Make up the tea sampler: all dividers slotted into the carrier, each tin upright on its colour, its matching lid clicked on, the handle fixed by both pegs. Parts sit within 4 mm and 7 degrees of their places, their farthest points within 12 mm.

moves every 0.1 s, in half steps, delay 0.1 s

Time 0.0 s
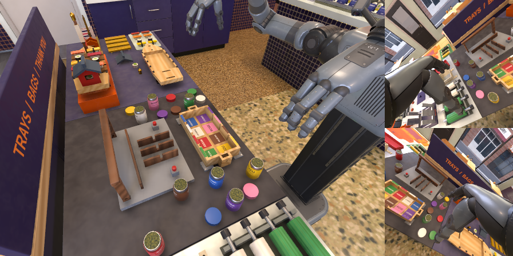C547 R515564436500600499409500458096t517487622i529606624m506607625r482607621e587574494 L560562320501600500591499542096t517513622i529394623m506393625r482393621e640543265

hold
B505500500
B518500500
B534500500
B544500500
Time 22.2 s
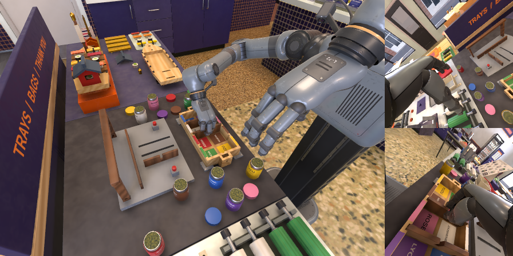C547 R518643382503600495538495407000t516539623i524553625m506555624r486543556e561599474 L540562310501600500591499542096t517513622i529394623m506393625r482393621e619543255

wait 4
R500504500t505529486i499483492m500488494
R500500500500500500500t502510497i500494498m500496498
Rt500499500i500501500m500501500
R500496500t500499500i500501500
R500480500t500499500i500501500m500501500
R497462497t500499499i500501499m500502499
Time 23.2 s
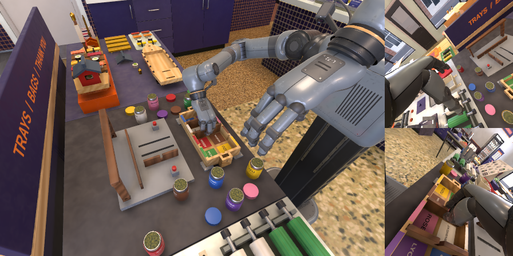C547 R518640382503600495538495407005t516535624i524556625m506557625r486543556e561599474 L540562310501600500591499542096t517513622i529394623m506393625r482393621e619543255

R480456484t500496499i501507499m500505499r500499502
R458458468t500490499i501512499m500511500r500499505
R436470453t500489500i501513500m500511501r500497507
R421482442502498502500t500493501m500507501r500498507
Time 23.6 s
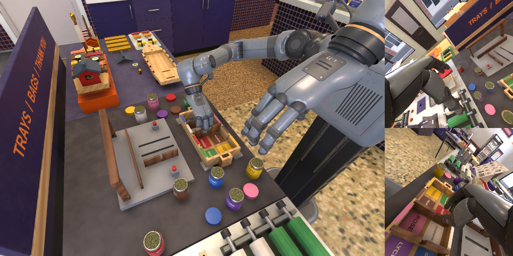C547 R508632374503600496538495408025t516526623i525568624m506568625r487541562e552598467 L540562310501600500591499542096t517513622i529394623m506393625r482393621e619543255

R417488439i500503500r500499505
R419492438503498503500r500500503
R419496438
R419500438503500503500r500500501
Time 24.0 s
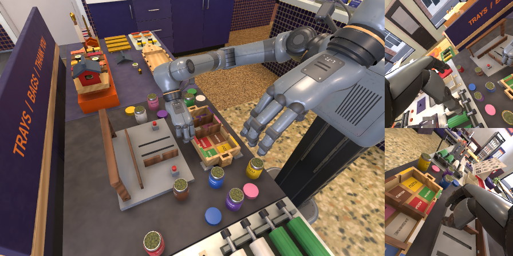C547 R492631362502600498540498408028t516525624i526569624m506569625r487540566e538598447 L540562310501600500591499542096t517513622i529394623m506393625r482393621e619543255

R419506438503500503500
R426512445503498503500
R446520459
R468524476
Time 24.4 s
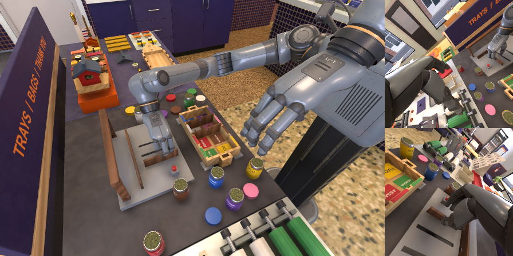C547 R476634349500600501541501409028t516525624i526569624m506569625r487540566e531594427 L540562310501600500591499542096t517513622i529394623m506393625r482393621e619543255

R483518489
R491508496
R496504499
hold
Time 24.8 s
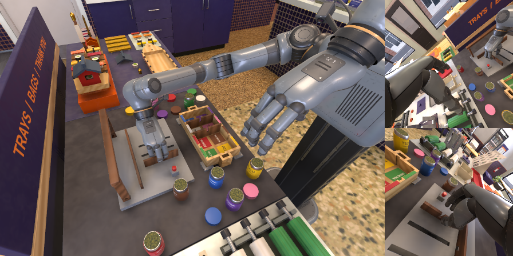C547 R474636349500600501540501409028t516525624i526569624m506569625r487540566e530594423 L540562310501600500591499542096t517513622i529394623m506393625r482393621e619543255

hold
hold
hold
R500516500t501506500i500496500m500495500
R500532500
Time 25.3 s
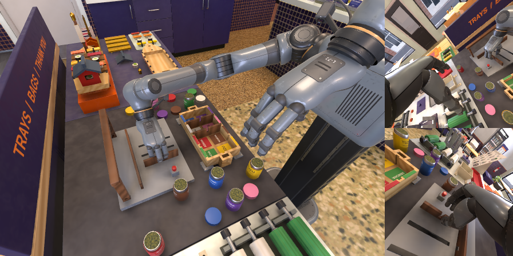C547 R474637349499600500540501409026t516526624i525568624m506568625r487540566e531594423 L540562310501600500591499542096t517513622i529394623m506393625r482393621e619543255

R500538500t500506500i500496500m500495500
R500532500t500505500i500496500m500494500
R500520502t500505500i500496500m500495500
Rt500505500i500496500m500494500
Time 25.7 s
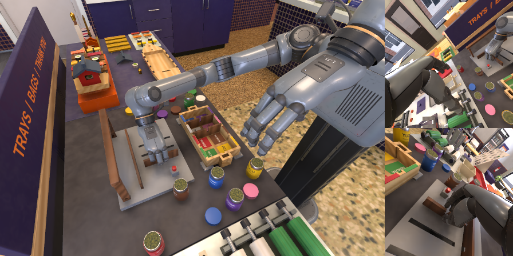C547 R474644349499600501541501409012t517533624i525563624m506560625r487540566e532596422 L540562310501600500591499542096t517513622i529394623m506393625r482393621e619543255

Rt500505500i500496500m500494500
Rt500505500i500496500m500494500
Rt500501499i500496500m500499499
Ri500495500m500500499
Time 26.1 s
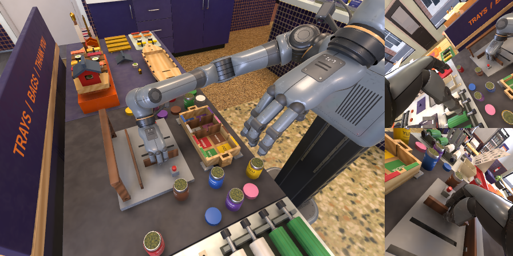C547 R474644349499600501541501409005t517536624i525558625m506557626r487540566e532596422 L540562310501600500591499542096t517513622i529394623m506393625r482393621e619543255

Ri500495500
Rt500501500i500495500
Rt501509498i500497499m500496498r500500499
Rt502517494i500494497m500492496r500500497
